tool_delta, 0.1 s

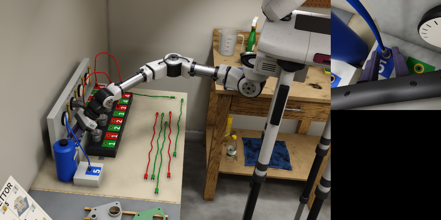R -345 981 1244, -60 72 -35, -51 0 86, 26. Base. Camera 1087, 3 55 84, 100 -5 0

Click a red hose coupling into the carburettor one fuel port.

R499500488500500500503 B500500500
